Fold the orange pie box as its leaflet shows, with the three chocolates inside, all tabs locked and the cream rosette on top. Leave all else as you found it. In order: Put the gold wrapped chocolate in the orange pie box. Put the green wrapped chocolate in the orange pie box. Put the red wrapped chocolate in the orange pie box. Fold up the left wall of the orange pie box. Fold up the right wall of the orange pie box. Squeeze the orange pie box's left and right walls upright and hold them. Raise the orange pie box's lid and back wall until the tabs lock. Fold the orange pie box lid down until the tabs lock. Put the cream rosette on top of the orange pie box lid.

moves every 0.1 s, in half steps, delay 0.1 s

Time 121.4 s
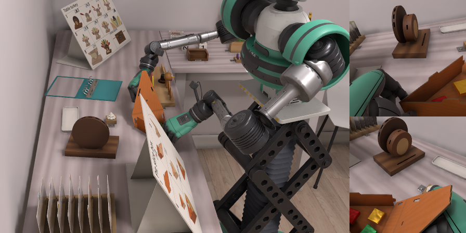C529 R482726672536584459413514453000t521544580i518545624m506544575r490540566l477539560e562671738 L505733631473591532586508550000t516461623i515439625m507455563r490457556l478458551e557674546

R511524480506504503500i499503501 L503506500497500506500
R516528476 L504506501497500506500t503482493i504521492
R517522475503502503500i499503501 L504506501497500506500
R514514475
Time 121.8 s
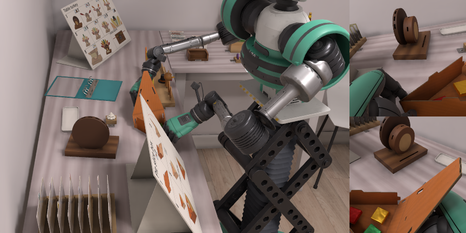C529 R484730669534585460412514455000t521544580i517547624m506544575r490540566l477539560e563672737 L505734631470590531586512550000t516460623i516439625m507455563r490457556l478458551e557674546

R512506477i499503501 L503504503499500501500
R510502482
R509500483i500501500
R510500482
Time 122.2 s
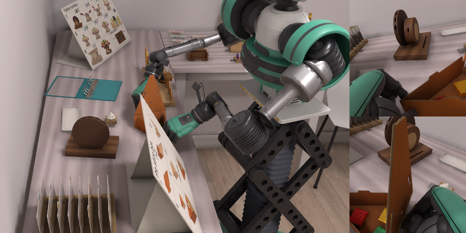C529 R486731665533586461412513455000t521544580i517549625m506544575r490540566l477539560e563673737 L505734631469590530586513550000t517460623i517438626m507455563r490457556l478458551e557674547

R510502482
R511502480
R513502479i500499500 Lt502483493i502521492
R514502477
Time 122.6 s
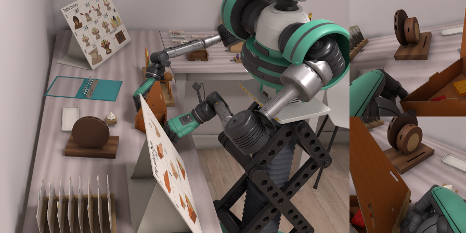C529 R487731663532586461411513455000t521544580i517550625m506544575r490540566l477539560e563673736 L505734630469590530586513550000t515460623i516438626m507455563r490457556l478458551e557674547

R514504477i500497499
R513504479496500499500i500499500 Li504523491
R511504483i500499500 L496506510
R507504493497498497500i500499500
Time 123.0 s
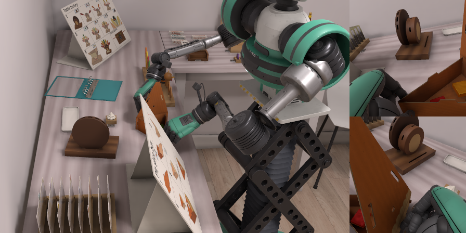C529 R488731661531586461411512456000t521544580i517548625m506544575r490540566l477539560e564673736 L506734630469590529585513550000t513459622i515437626m507455563r490457556l478458551e557674546

R500504503
R494504514
R488502523
R490492524501500499500
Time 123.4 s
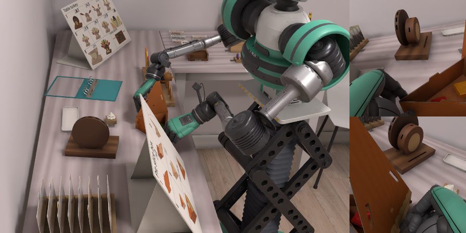C529 R487732663533586461412513455000t521544580i517546624m506544575r490540566l477539560e564673736 L505734630469590530586513550000t514460623i515438626m507455563r490457556l478458551e557674547

R491476520i500501500
R496452507
R500434497
R504426490 Lt502483493
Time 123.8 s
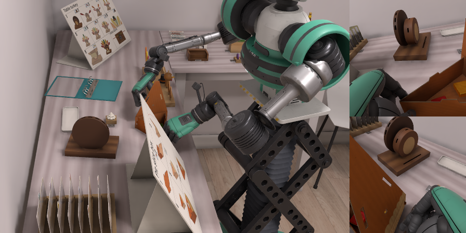C529 R486725666533586461412514455000t521544580i518546624m506544575r490540566l477539560e563671738 L505734631469590530586513550000t515460623i515438626m507455563r490457556l478458551e557674547

R509428486
R507442487
R504458490
R503480494
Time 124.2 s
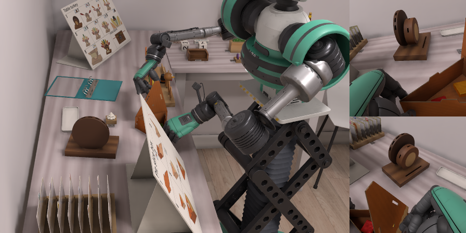C529 R487712664533586461411514456000t521544580i518545624m506544575r490540566l477539560e563668740 L505734631469590530586513550000t514460623i515438626m507455563r490457556l478458551e557674547

R500492497
hold
hold
hold
R510496485496502501500 L500506500504502501500t501486494i504520492
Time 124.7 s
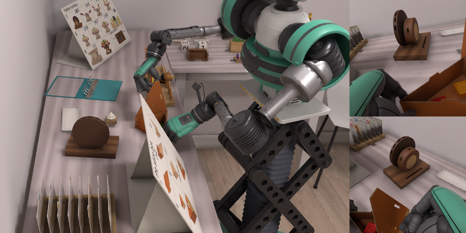C529 R487710663533586461412514455000t521544580i518545624m506544575r490540566l477539560e563668740 L505734631469590530586513550000t514460623i515438626m507455563r490457556l478458551e557674547

R522496465491504506500 L501506499507502504500t500490496i503516494
R534510444484506510500 L501506499510502504500t499493498i502513496
R540530432479504513500 L503506500511502506500t499494498i501511497
R536548434482502510500 L501506499511500506500t499495499i501509498
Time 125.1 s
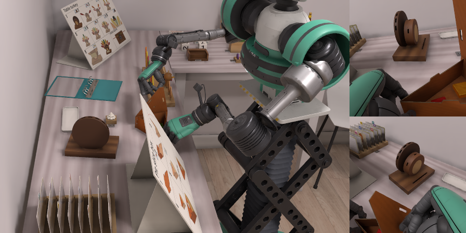C529 R492711655528584454410507457000t521544580i518545624m506544575r490540566l477539560e567670738 L505734631467588535586513549000t514461623i516438625m507455563r490457556l478458551e558675545

R526558446490502507500 L501506499510500504500t500496499i501508498
R514554466 Lt500497499i501508498
R507542482499500501500i499503501 Li501507498
R504530493 Lt500497499m500501501r500500501
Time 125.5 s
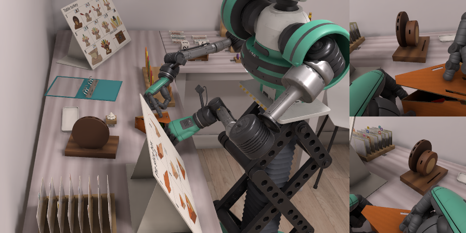C529 R497722645524582448409500458000t521544580i518545624m506544575r490540566l477539560e573676733 L505734631464585540586513550000t513461623i515438626m507455563r490457556l478458551e560675543

R501524499 Li501506498l501501501
R501520499i499504501 Lt500497499m500501502r500501501
R500518500 Lr500501501
R500518500i499504501 Ll500500501
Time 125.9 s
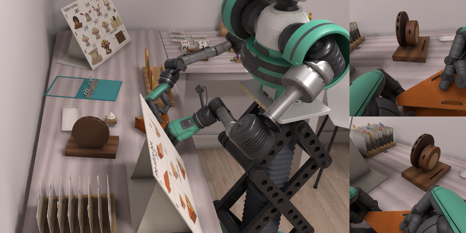C529 R497726644524582448410500457000t521544580i517546624m506544575r490540566l477539560e573678732 L505734631464585540586513550000t513461623i515438625m507456564r490458557l479459552e560675543

R501522499 Li501505499m500500501
R503522500i499505502
R504520501i499505502 Lr500500501
R506510503i499506502
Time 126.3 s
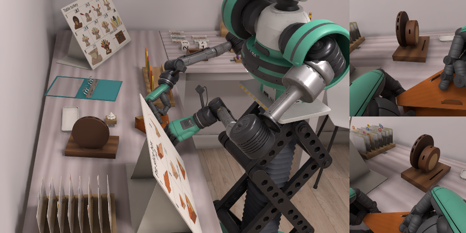C529 R496727644523582447409498458000t521544580i518543623m506544575r490540566l477539560e573678732 L505734631464585540586513550000t513461623i516437626m507456565r490458558l478459553e560675543

R507498501i498509503 Lt500498500
R506480500i498509503 Lm500500501
R501462499i498508502
R500456500i500501500
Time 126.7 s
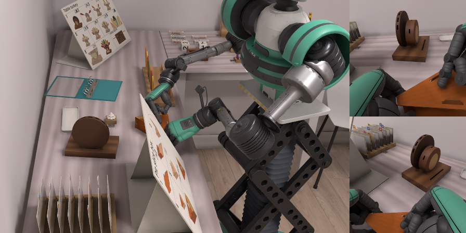C529 R497724644524582448409500457000t521544580i517551626m506544575r490540566l477539560e573678732 L505734631465585540586513550000t513461623i516437625m507456566r490458559l478459553e560676543

R500464500i501497499
R500478500i500498499
Ri500501500
Lt501497499l501501501
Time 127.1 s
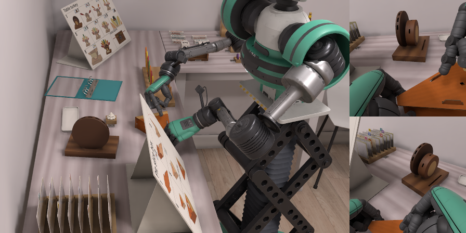C529 R497718644524582448409500458000t521544580i517546624m506544575r490540566l477539560e572676733 L505734631465585540586513550000t513461623i516437625m507456566r490458559l478459553e560676543

Ri500502501 Lt501496499
hold
Rt500500502i499505501
Rt499498517i498518504
Rt497481538i497534504
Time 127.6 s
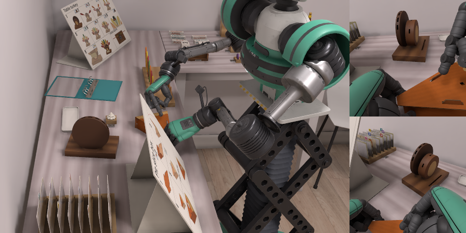C529 R497718644524582448409500458000t521544581i517548625m506544575r490540566l477539560e572676733 L505734631465585540586513550000t513461623i516437625m507456566r490458559l479460554e560675543

Rt495454541i498551500l501500500
Rt495450526
Rt497463507
Rt499481499i500512497l501500500
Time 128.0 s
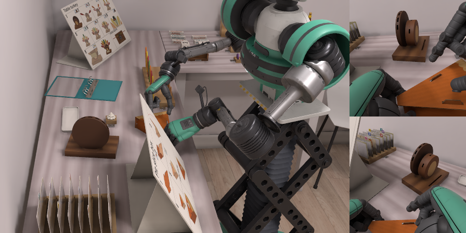C529 R497718644524582448409500458046t516507625i515594627m506544575r490540566l478539560e572676733 L505734631465585540586513550000t513461623i516437625m507456566r490458559l479460554e560675543

hold
hold
Lt501498499
Rt500505501i500498500 Li500503499m500500501
R491498503503498503500t500511501i500493501 Lt500499500i500501500e494494500
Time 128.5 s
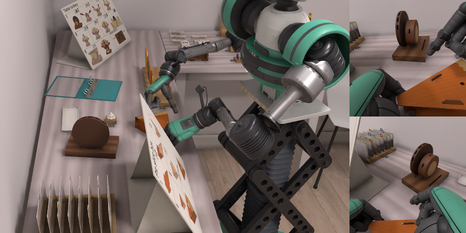C529 R497718644524582448409500457070t515488623i515603624m506544575r490540566l479539560e572676733 L505734631465585540586513550000t513461623i516437625m507456566r490458559l479460554e560675543

R479498507508492506500t500514501i500488501 L501500499t499500500i500499500m500500499
R463498514514486511500t500513496 Lt500501500i500499500m500500499
R449498519518482516500t500511491 Lt500502500i500498500
R440498522521478519500t500513483i500494491 Lt500503500i500498500
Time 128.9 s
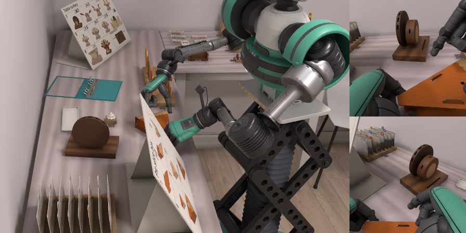C529 R493718646523586454412499453049t515503624i515591627m506544575r490540566l479539560e568675734 L505734631465585540586513550001t513462623i516436626m507456566r490458559l479460554e559675543

R435498522524476519500i500491486 L500500500t500506500i500495500m500500501
R435496522524476519500t501510490i501490483 Lt501513501i500491500m500501503r500500502l500500502
R436496524525476520500t500504496i501491488 Lt501518501i499487500m500501506r499500503l500500503
R436498524524476521500t501503499i501497495 L500488497499502499500t501515501i499491500m500500506r499499504l500500503
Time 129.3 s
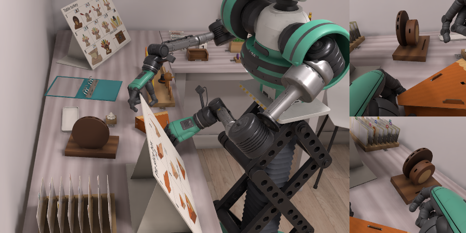C529 R481718651518594471421496439031t516516608i515580613m506544575r490540566l479539560e553672736 L505734631465585540586513550009t513468624i516431626m507456567r490458559l479460554e560675543

R435498525524476521500t500502500i500497499 L501472493499504496500t501509500m499500505r500500502l500500503
R432500525525476520500t500501500i500499500m500500499 L503460492497504491500t501504500r500500502
R428506526524476519500t500502499i501497499m500500497r500501498l500501498 L506460489497504489500
R426520528518482516500t500500499i500499500m500499500r500501500l500501500 L510460490497504489500r500500502l500500501e490474482
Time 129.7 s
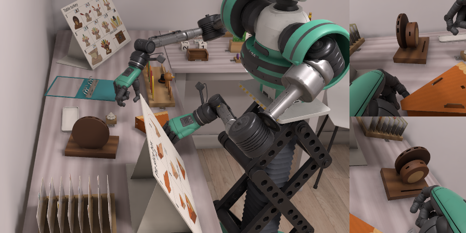C529 R467718656508599490433498426025t516520607i516575608m506544574r490540566l479539560e542668735 L506730630468586539587511548028t515483624i515422626m506457573r490458563l478460558e559673541

R428536529511488511500t500501500i500497500m500500499r500500499l500500499 L516460490496506490500r500501501e492472480
R442540524506494506500t500499500i500499500m500500502r500500501l500499501 L528456489496506490500r500501501l500501501e496474476
R459534518503498503500m500500501 L541452485496506487500r500501501e502476473
R479520510i500501500m500500501 L544460485496506487500e503480477
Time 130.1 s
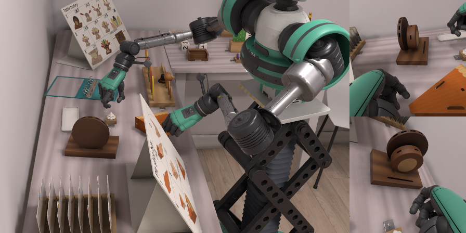C529 R453724662501600500441500419022t516521606i517573608m506543573r490540565l478539559e534671729 L509722627475589538589506545029t515484624i515422626m506457574r490459565l478460559e558667537

L535468490497504491500r500501501
L521482496500502494500l501500500
hold
R500500500 L501500499499500499500
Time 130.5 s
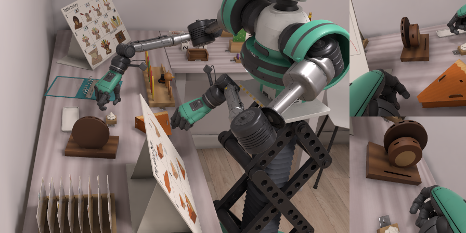C529 R450727663500600500441500419023t516520606i517574607m506543574r490540566l478539559e533672727 L517715625482591537591500542029t515484624i515422626m506457574r490460566l478461559e559665533

hold
L500500500
R501504501
R501516504
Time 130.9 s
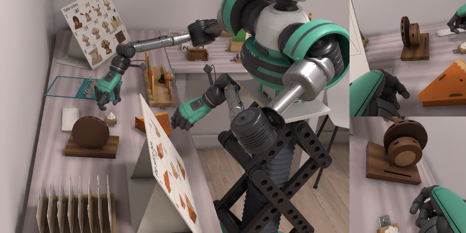C529 R450727663500600500441500419024t516520606i517574607m506543574r490540566l478539559e533672727 L517715625483591537591500542029t515484624i515422626m506457574r490460566l479461559e559665533

R503530509500502500500
R504540510
R504540510500502500500
R503532506
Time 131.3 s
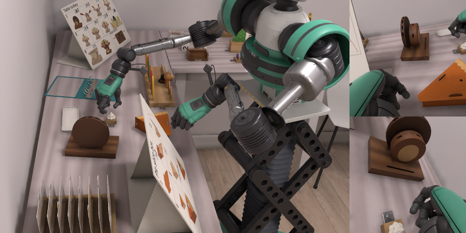C529 R450732664500600500441500419024t516520606i517574607m506543574r490540566l478539559e534673727 L517715625483591537591500542029t515484624i515422626m506457574r490460566l479461559e558665533

R501526504
R500522500
R500518500
R500510500
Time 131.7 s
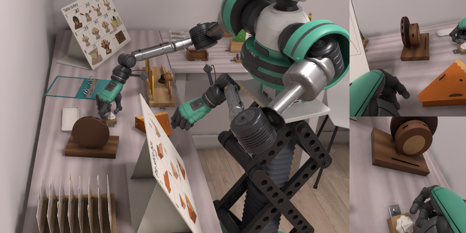C529 R451738665500600500440500420024t516520606i517574607m506543574r490540566l478539559e535675726 L517715625483591537591500542029t515484624i515422626m506457574r490460566l479461559e558665533

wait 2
Ri500499500
Rt501506500i501495500
Rt501509500
Ri501495500
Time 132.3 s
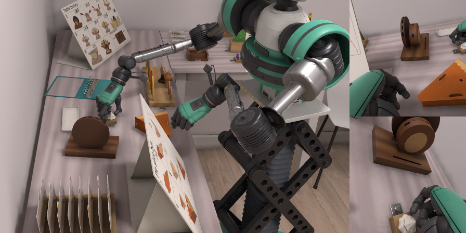C529 R451739665500600500440500420022t517521606i517572607m506543574r490540566l478539559e535676725 L517715625483591537591500542029t515484624i515422626m506457574r490460566l479461559e558665533

Rt500501500i500495500
Rt500496500i500499500
Rt500499499i500497499m500500498r500500499l501501499
Rt500502499i501497498m500500497r500500497l501501497
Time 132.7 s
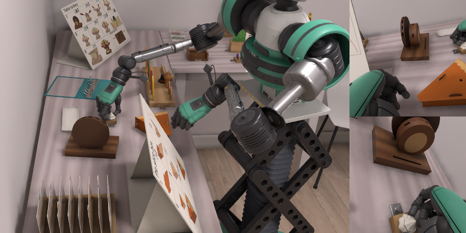C529 R451739665500600500440500420015t517525606i517567608m506543574r490540566l478539559e535676725 L517715625483591537591500542029t515484624i515422626m506457574r490460566l479461559e558665533

Rt500506499i501495498m500500497
Rt500506499i501494499m500500497r500500497
Rm500500497r500500497l500500498
R500492500t501506498i501493498m500500497l500500498
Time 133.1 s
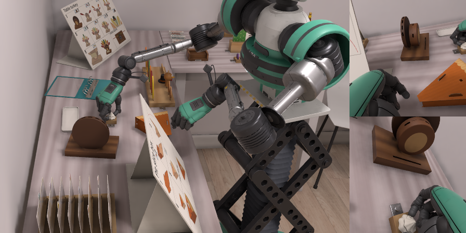C529 R451739665500600500440500420014t517525606i518566607m506543571r490540563l479540557e535676725 L517715625483591537591500542029t515484624i515422626m506457574r490460566l479461559e558665533

R501484499t501507498m500500497r500500497l500501498
R503476500m500500497r500500497l501501498
R507472499
R513460496m500500497r500501497l500501498
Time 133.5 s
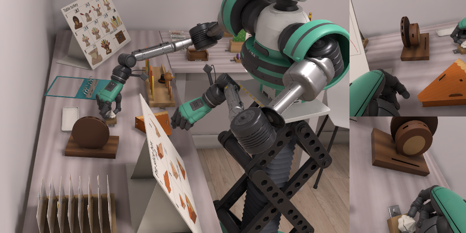C529 R451737665500600500440500420013t518527606i518565608m506544567r490540560l479540554e535675726 L517715625483591537591500542029t515484624i515422626m506457574r490460566l479461559e558665533

R523446492t500505498l500500498
R540434486t500504498i500496498m500501498l500500498
R558432482t500503499i500496499m500501498r499501499l500501499
R579450475t500502499i500497499r499502499
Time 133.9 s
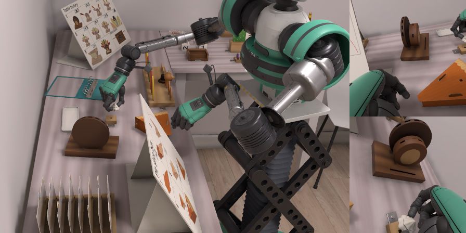C529 R455727664500600500440500420011t518528606i518565607m506544564r491541557l479541552e537670731 L517715625483591537591500542029t515484624i515422626m506457574r490460566l479461559e558665533

R594476470t500501499m501500500r499501500
R602494467t499500499i500498499m500500502r500500502l500499501
R602500467t499499500i500499500m500500504r500499503l501499502e548494520
R598500468m500499504r500499503l501498503e549504513
